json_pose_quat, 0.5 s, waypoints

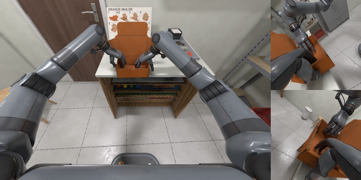R 653 -68 823, 6 -9 -99, 9 99 -9, 90, tips 17 -6 124, 28 100 125, 6 101 124, -17 100 121. L 652 113 844, 1 -1 -100, -5 100 -1, 17, tips 17 -34 122, 25 -67 125, 6 -68 124, -15 -68 120. Base. Head 0 50. Camera 124 -1 1227, 65 0 -76, 0 -100 0
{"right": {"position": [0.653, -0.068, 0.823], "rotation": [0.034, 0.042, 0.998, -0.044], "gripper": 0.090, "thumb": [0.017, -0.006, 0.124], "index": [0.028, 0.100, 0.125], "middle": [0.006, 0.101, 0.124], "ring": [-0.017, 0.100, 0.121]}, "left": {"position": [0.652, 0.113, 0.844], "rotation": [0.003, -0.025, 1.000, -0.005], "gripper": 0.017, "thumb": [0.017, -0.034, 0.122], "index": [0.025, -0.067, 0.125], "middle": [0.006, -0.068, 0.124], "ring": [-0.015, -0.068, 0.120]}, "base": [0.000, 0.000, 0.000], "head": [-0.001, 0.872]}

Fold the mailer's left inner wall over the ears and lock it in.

{"right": {"position": [0.651, -0.071, 0.806], "rotation": [0.022, 0.035, 0.997, -0.070], "gripper": 0.088, "thumb": [0.016, -0.006, 0.124], "index": [0.028, 0.098, 0.125], "middle": [0.006, 0.098, 0.126]}, "left": {"position": [0.655, 0.113, 0.846], "rotation": [0.002, -0.029, 0.998, -0.050], "gripper": 0.000, "thumb": [0.020, -0.055, 0.114], "index": [0.024, -0.049, 0.119], "middle": [0.006, -0.059, 0.121], "ring": [-0.014, -0.065, 0.120]}, "head": [-0.003, 0.873]}
